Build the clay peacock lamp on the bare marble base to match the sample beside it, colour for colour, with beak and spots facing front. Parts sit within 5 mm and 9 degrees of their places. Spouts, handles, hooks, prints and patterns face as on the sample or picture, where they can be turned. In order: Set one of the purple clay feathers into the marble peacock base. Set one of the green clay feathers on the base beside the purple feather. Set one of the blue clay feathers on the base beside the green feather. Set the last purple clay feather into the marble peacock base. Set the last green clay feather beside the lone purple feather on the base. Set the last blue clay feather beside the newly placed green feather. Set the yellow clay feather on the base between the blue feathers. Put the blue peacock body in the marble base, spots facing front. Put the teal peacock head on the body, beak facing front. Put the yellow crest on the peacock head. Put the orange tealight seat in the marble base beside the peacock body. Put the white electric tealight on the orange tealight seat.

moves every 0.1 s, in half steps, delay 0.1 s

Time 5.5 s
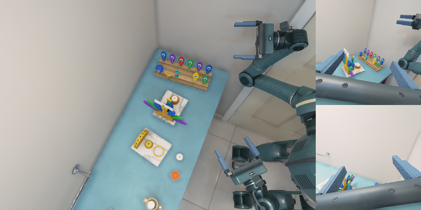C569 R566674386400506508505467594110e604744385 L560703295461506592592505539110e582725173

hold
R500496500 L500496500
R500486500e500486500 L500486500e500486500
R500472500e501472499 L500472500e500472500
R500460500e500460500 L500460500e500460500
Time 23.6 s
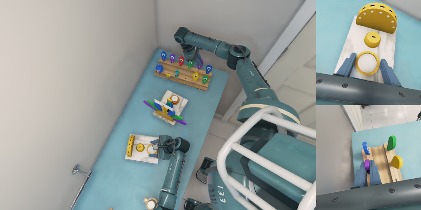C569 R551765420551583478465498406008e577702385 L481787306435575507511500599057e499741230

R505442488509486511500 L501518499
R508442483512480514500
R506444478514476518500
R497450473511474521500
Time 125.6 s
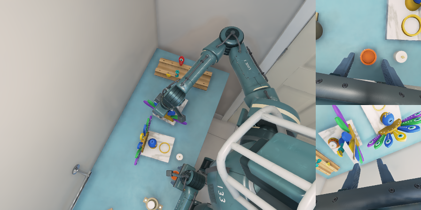C569 R494731344472595516435494424040e565675386 L512783274469594515545500589064e497743198

R520500567500538500500
R522514571500536500500e541500508
R522526574503536500500
R524534575504538501500
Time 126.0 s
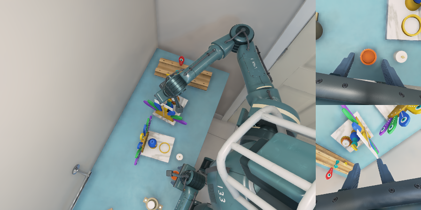C569 R498733358477595522419493442040e572675388 L512783274469594515545500589064e497743198

R525542577503538500500
R525542577501538501500
R525544574501536501500
R523544572503536500500
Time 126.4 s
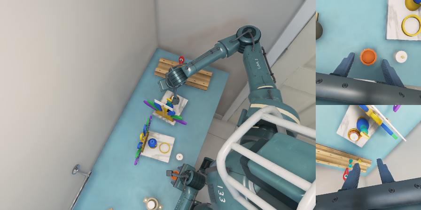C569 R505743377485594530404494471040e581679389 L512783274469594515545500589064e497743198

R525544574501538499500
R525544574501538499500e508508500
R525546571501536499500e503504500
R523546570501536499500
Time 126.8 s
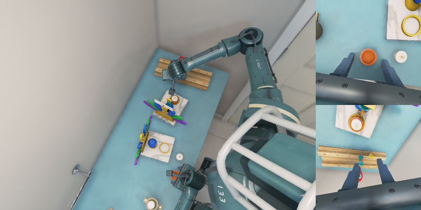C569 R511753393496594534400495500040e584681389 L512783274469594515545500589064e497744198

R523546570500538497500
R525548568501536496500
R523548564501534496500
R520546556501530499500
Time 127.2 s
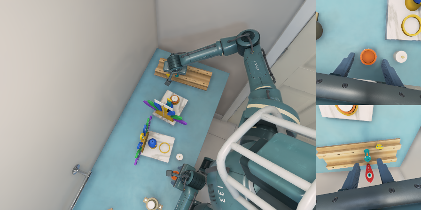C569 R516763407507594534403498525040e582684389 L512783274469594515545500589064e497744198

R512538535500518500500
R506528517500508500500
R502514507
hold
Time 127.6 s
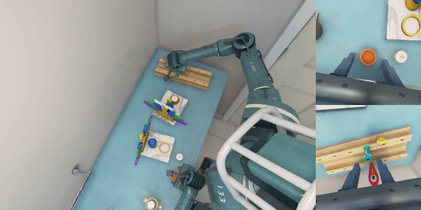C569 R518770414511594533407498536040e580687388 L512783274469594515545500589064e497744198

R500500500
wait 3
R500508500
R501518501500498497500
R502532504
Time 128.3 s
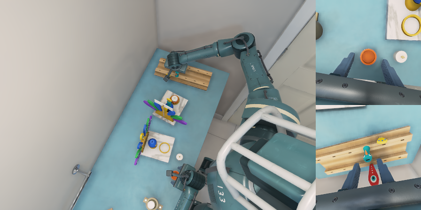C569 R518771414511594533407498536040e579687388 L512783274469594515545500589064e497744198

R500538506
R502532504
R502522504
hold
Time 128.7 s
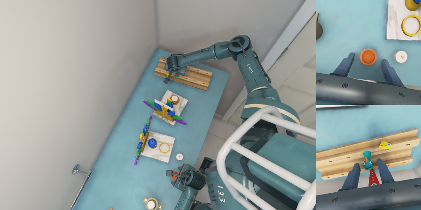C569 R518778415512594533406499535040e577690387 L512783274469594515545500589064e497744198

hold
hold
R500500500500500500460
Re497494500
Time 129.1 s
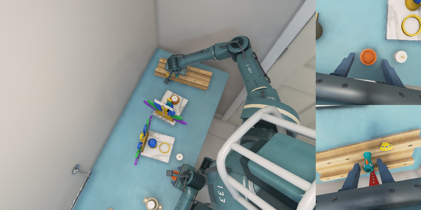C569 R519780415512594533406499535040e577691387 L512783274469594515545500589064e497744198

hold
hold
hold
hold
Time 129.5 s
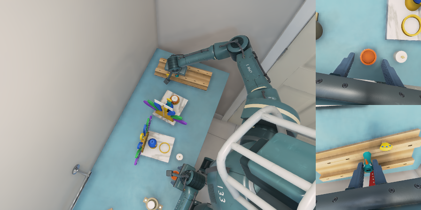C569 R519779415512594533406499535021e576690387 L512783274469594515545500589064e497743198

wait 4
R500502500
hold
hold
R500490500
R500474500
R500458500
R501448496500498500500
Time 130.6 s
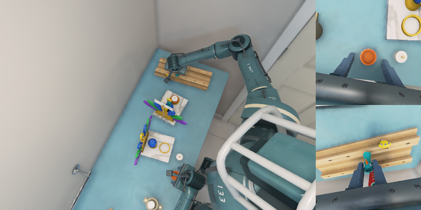C569 R519776415512594533406499535021e577689388 L512783274469594515545500589064e497743198

R506450476500490500500
R513456453500480503500
R521464432499472501500
R523468418499466501500
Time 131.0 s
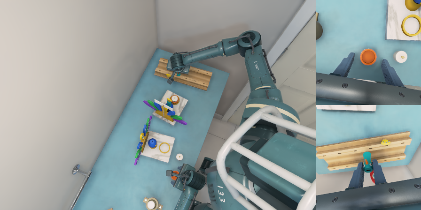C569 R521765408507594534403498525021e584685389 L512783274469594515545500589064e497743198

R524470411499464501500
R524470411499464501500
R518470411497464500500
R510472409497464500500
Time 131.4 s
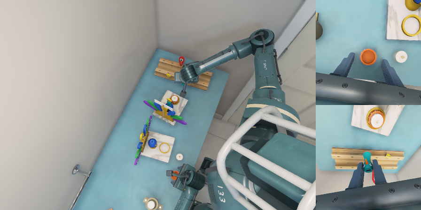C569 R526758388496594534400497497021e595683388 L512783274469594515545500589064e497743198

R501472409497464500500e499492501
R494474408496464499500e479492502
R487474407496462496500
R481474407496462496500
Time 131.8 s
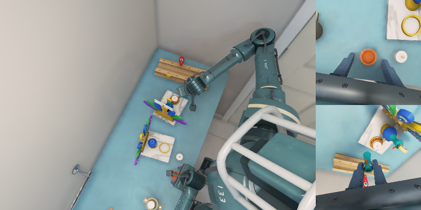C569 R525752367488595530405497470021e595681388 L512783274469594515545500589064e497743198

R477474409494464497500
R473476411494464497500
R467484414497464497500e413494494
R459490417499464499500
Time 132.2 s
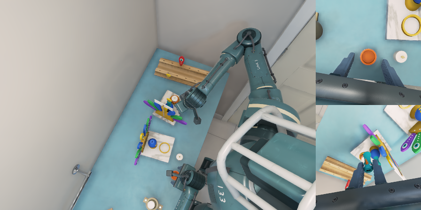C569 R519747347482596522417498444021e582682389 L512783274469594515545500589064e497743198

R450498425499464499500
R441508431500464500500
R432516438502464504500
R425522443502464504500e419510464
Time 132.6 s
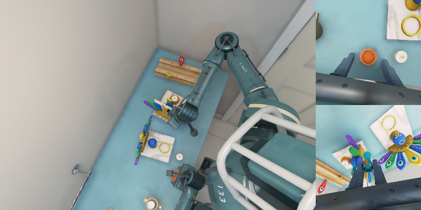C569 R507747331477596517436499423021e561682385 L512783274469594515545500589064e497743198

R421526444503464506500e425506464
R421528447503464506500
R427528450503466506500
R437528456503470506500
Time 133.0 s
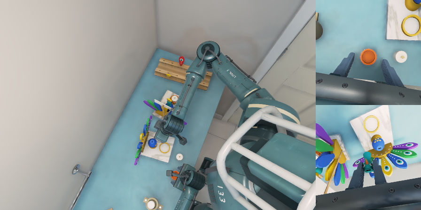C569 R490753319470595513459499409021e544684377 L512783274469594515545500589064e497743198

R459528474502480504500
R481524488501492501500
R494514497500498500500
hold
